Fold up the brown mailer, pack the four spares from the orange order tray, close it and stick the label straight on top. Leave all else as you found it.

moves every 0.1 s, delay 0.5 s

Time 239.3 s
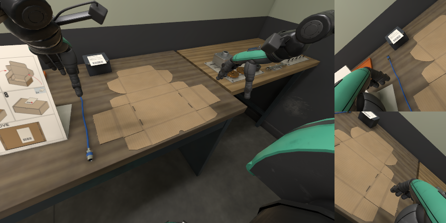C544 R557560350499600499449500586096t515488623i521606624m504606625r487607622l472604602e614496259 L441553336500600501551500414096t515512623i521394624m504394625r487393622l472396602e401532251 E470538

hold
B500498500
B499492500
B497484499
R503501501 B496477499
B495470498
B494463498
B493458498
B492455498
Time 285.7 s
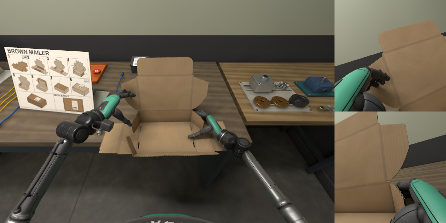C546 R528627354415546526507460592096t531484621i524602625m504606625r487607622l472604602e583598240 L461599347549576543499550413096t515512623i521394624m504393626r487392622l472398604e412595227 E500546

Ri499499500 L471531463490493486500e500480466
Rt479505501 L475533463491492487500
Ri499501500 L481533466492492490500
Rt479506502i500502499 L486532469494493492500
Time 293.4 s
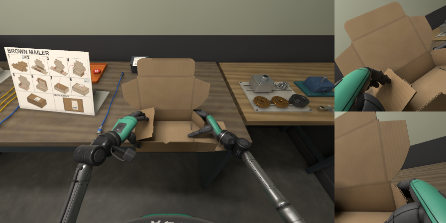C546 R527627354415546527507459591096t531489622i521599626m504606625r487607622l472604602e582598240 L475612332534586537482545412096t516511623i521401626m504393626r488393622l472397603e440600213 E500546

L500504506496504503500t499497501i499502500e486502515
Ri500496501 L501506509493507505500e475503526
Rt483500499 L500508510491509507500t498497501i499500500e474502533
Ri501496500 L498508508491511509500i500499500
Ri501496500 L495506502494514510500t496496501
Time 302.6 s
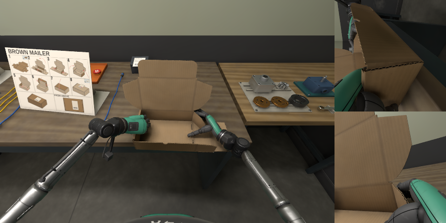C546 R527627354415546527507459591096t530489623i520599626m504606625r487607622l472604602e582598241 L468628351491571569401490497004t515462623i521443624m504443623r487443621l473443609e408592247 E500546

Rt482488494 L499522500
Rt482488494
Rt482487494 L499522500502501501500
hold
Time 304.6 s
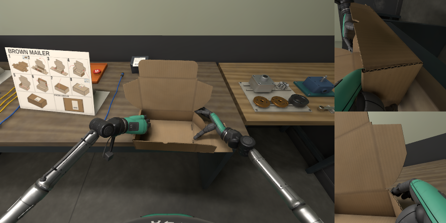C546 R531622353416547527511466593096t508475616i521595627m504606625r487607622l472604602e591595239 L469629351491572569401490497005t514463623i520443624m504443625r487443621l473443609e408592247 E500546

R528502522495506500500
R517506528495506500500
R505509529496506500500
R493511526497505500500e500494525
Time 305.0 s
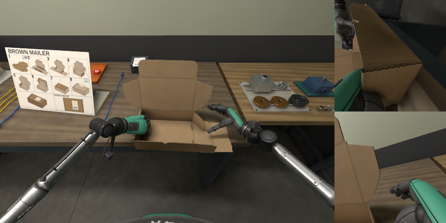C546 R548615354418550527517476595096t514486622i521604625m504606625r487607622l472604602e606583239 L469629351491572569401490497005t514463623i520443624m504443625r487443621l473443609e408592247 E500546

R484511518497504500500e502491523
R478508509e508483521
R473505500500501500500e514471523
R472503491500501501500e516465523
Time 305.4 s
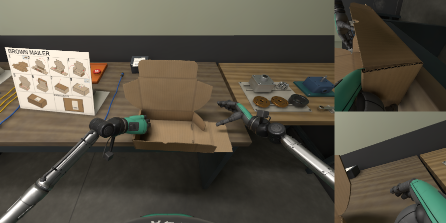C546 R558616362420552530525483595096t515487623i521604625m504606625r487607622l472604602e610579244 L469629351491572569401490497004t514463623i520443624m504443625r487443621l473443609e408592247 E500546

R472503486499500503500e511472517
R466505487497500503500e502486515
R459504493497500502500
R458504506499504503500
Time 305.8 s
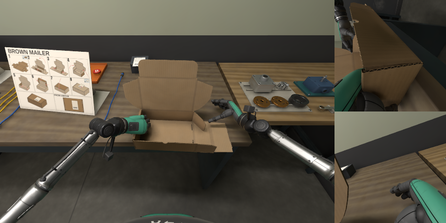C546 R551619367421552532529486595096t515487623i521604625m504606625r487607622l472604602e611575254 L469629351491572569401490497004t514463623i520443624m504443625r487443621l473443609e408592247 E500546

R462504517501508503500t501500500
R471503525500510502500
R482502528500509501500
R495502512500503500500
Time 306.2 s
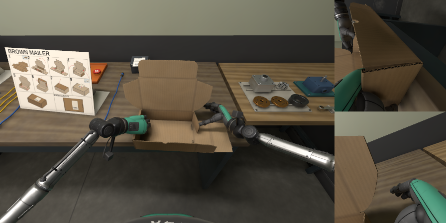C546 R538620362419549533531488594096t515488623i521604625m504606625r487607622l472604602e615564262 L469629351491572569401490497004t514463623i520443624m504443625r487443621l473443609e408592247 E500546

R505502491499496499500t501502501
R517501480499491498500
R526500480498489497500
R537500485498490497500t500501500
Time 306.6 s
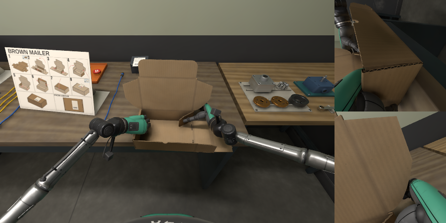C546 R525621368422547541541489590096t515487623i521604625m504606625r487607622l472604602e607568272 L469629351491572569401490497004t514463623i520443624m504443625r487443621l473443609e408592247 E500546

R543499491498492497500
R539501492498494497500t500499500
R529500491498496498500
R523501490498497498500
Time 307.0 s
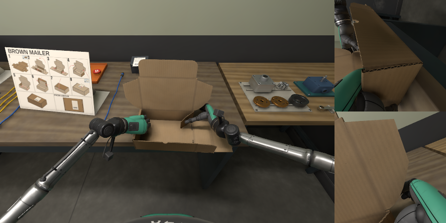C546 R528621364420548536535489593096t515488623i521604625m504606625r487607622l472604602e609567270 L469629351491572569401490497005t514463623i520443624m504443625r487443621l473443609e408592247 E500546

R521500491498497498500
R520498483498496498500
R518497469498495497500
R514499457497495497500
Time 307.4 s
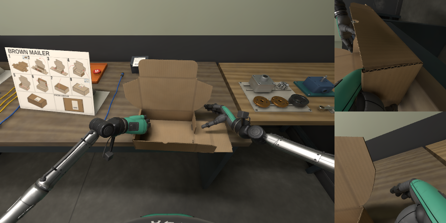C546 R544620358419552526524489596096t515488623i521604625m504606625r487607622l472604602e616565258 L469629351491572569401490497004t514463623i520443624m504443625r487443621l473443609e408592247 E500546

R507499452497495498500
R502500450497495498500
R500500449497495498500
R500501449497495498500
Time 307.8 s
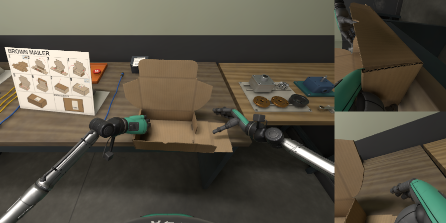C546 R553619350419555521519491598096t515488623i521604625m504606625r487607622l472604602e617569245 L469629351491572569400490497004t514463623i520443624m504443624r487443621l473443609e408592247 E500546

R499502448497496498500
R497502450497497498500
R494503453496497498500
R487504463497497498500e486496466
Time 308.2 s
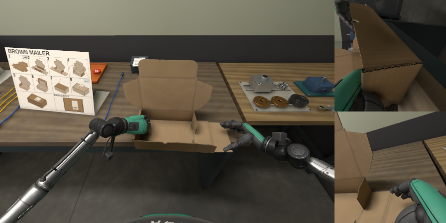C546 R557619329421560513512494599096t515488623i521604625m504606625r487607622l472604602e622561230 L469629351491572569401490497004t514463623i520443624m504443625r487443621l473443609e408592247 E500546

R476505479498498499500e491503484
R471505497498499500500e504502510
R473504511e514500530
R480502523e512506533
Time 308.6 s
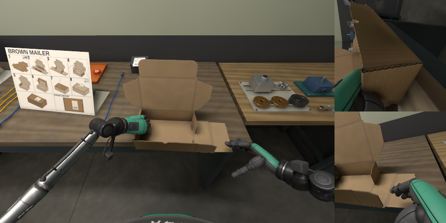C546 R557619306423563508507497600096t515488623i521604625m504606625r487607622l472604602e621554211 L469629351491572569401490497004t514463623i520443624m504443625r487443621l473443609e408592247 E500546

R490499534500500500500e504516528
R494498541500499501500e502518531 L498520500
R491500542500496503500e501519537
R485501538500492504500e493528532
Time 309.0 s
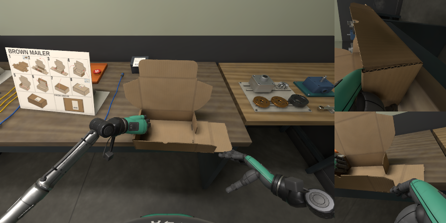C546 R548621298423564504505500600096t515488623i521604625m504606625r487607622l472604602e619553205 L469629351491572569400490497005t514463623i520443624m504443625r487443621l473443609e408592248 E500546

R478501531499488507500i500504499
R471501521499485510500
R468501510499484511500i501504498
R470501500498485510500i501503499
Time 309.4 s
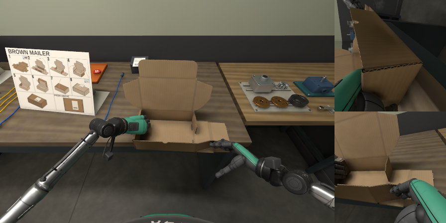C546 R543621311422563502503500600096t515488623i521603625m504606625r487607622l472604602e622558218 L469629351491572569401490497005t514463623i520443624m504443625r487443621l473443609e408592247 E500546

R474501491497486509500
R480500486497487508500
R486501484498490506500
Ri501498501
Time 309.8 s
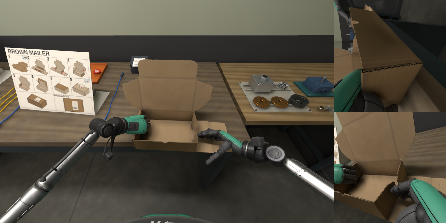C546 R533621320417554486484500599096t516488623i520606624m504606625r487607622l472604602e615573229 L469629351491572569401490497004t514463623i520443624m504443625r487443621l473443609e408592247 E500546

R502503506500502499500i501497501
R510502518501508495500
R517501521502512492500i500497501
R523499517502514490500
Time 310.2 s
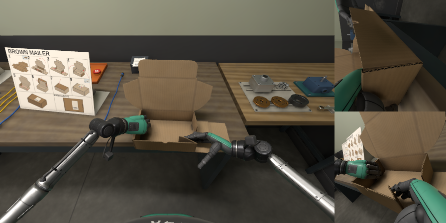C546 R523620314415542468464500593096t516488623i521609623m504606625r487607622l472604602e607583233 L469629351491572569400490497004t514463623i520443624m504443625r487443621l473443609e408592247 E500546

R528499510502516490500i499499500
R531499502502517490500
R532500494502516491500i500501500e529456486
R533499489502515493500i500501500e526452488
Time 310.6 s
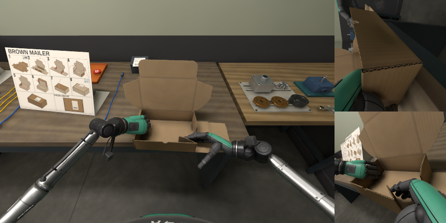C546 R525620317415545473469500595096t516488623i522606624m504606625r487607622l472604602e607583233 L469629351491572569400490497004t514463623i520443624m504443625r487443621l473443609e408592247 E500546

R534500488502513497500e512469474
R534501489503511499500
R530502491502509500500
R521502494501507500500
